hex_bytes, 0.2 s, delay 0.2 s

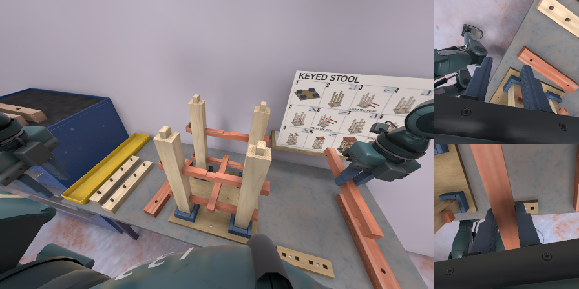R 352 334 232, -13 99 6, 97 14 -19, 24. L -370 281 191, -1 100 0, 2 0 100, 37. Base. Head 15 41. Camera 630, 0 65 76, 100 0 0

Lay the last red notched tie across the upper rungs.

7FD61968182B7F97E0FF0800800800800800800A9F800800800800800
